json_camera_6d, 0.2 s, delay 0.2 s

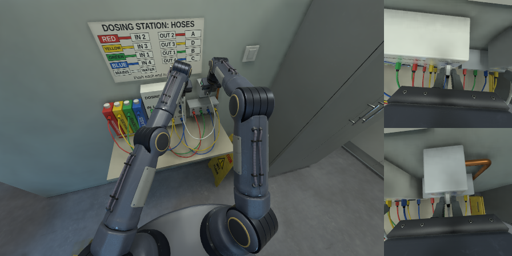R 94 -217 783, -12 27 96, 97 -18 17, 16. L -69 -184 746, -12 24 96, 97 -18 16, 16. Base. Camera 707, 0 -68 -73
{"right": {"position": [0.094, -0.217, 0.783], "rotation": [-0.216, -0.947, 0.237, 0.969, -0.178, 0.171], "gripper": 0.016}, "left": {"position": [-0.069, -0.184, 0.746], "rotation": [-0.214, -0.953, 0.215, 0.970, -0.181, 0.163], "gripper": 0.016}, "base": [0.000, 0.000, 0.000]}

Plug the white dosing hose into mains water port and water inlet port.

{"right": {"position": [0.091, -0.224, 0.789], "rotation": [-0.214, -0.954, 0.210, 0.969, -0.179, 0.171], "gripper": 0.000}, "left": {"position": [-0.074, -0.186, 0.751], "rotation": [-0.214, -0.954, 0.208, 0.970, -0.183, 0.162], "gripper": 0.000}, "base": [0.000, 0.000, 0.000]}
